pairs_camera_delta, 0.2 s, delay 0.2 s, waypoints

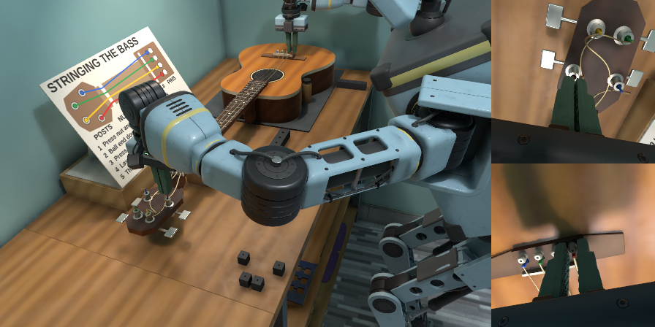R 175 -432 1505, 9 81 58, 91 17 -37, 11. L -176 53 873, 7 80 59, -91 -19 36, 2. Base. Camera 676, -8 -81 -59

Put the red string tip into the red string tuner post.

R: position x=-1 y=+0 z=+0 rotation rx=+0.4 ry=+0.0 rz=+0.2 grip=+1 | L: position x=+0 y=+16 z=+11 rotation rx=+0.1 ry=+0.0 rz=+0.0 grip=-2 | base forward=+1 left=+0 turn_left=+0.0
